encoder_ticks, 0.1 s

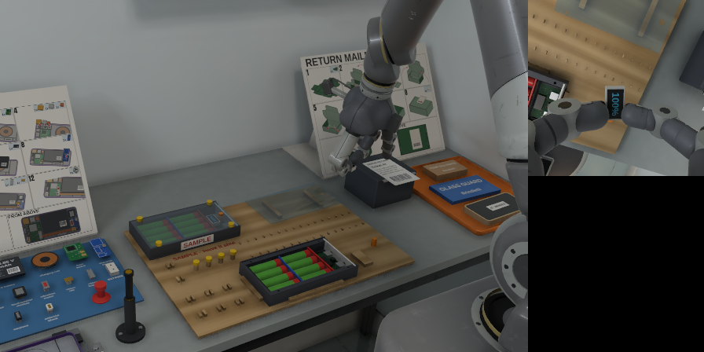R joints -9 24 -29 113 15 40 21, 595 -135 170, 23 -2 -97, 38 -92 11, 10, tips 0 -19 158, 30 99 175, 0 15 161, -30 102 174. Torso joints 756. Camera -261 594 720, 75 -47 -47, -49 -87 7
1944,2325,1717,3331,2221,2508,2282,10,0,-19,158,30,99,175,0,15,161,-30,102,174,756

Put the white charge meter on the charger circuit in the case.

2042,2300,1813,3334,2211,2552,2013,0,0,-15,157,30,98,175,0,9,158,-30,98,175,756
